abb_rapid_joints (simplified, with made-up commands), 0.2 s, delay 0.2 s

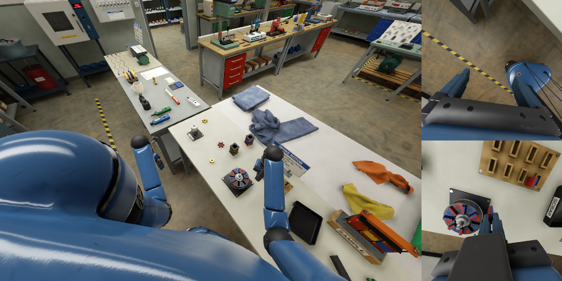R joints -17 17 96 0 -113 21, 507 -83 135, 0 0 -100, -7 -100 0, 8. L joints 47 5 111 0 -112 129, 342 495 131, 5 4 -100, -7 -100 -5, 94. Torso joints 793. Base. Camera 99 31 862, 57 25 -78, 40 -92 0
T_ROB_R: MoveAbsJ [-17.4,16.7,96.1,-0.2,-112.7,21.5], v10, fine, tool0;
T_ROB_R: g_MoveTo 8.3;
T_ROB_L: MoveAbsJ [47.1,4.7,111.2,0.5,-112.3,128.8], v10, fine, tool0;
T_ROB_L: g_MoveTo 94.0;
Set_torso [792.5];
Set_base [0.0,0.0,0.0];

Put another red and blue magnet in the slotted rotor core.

T_ROB_R: MoveAbsJ [-30.1,13.8,100.1,-0.1,-113.9,17.0], v300, fine, tool0;
T_ROB_R: g_MoveTo 0.3;
Set_base [0.1,0.1,0.0];
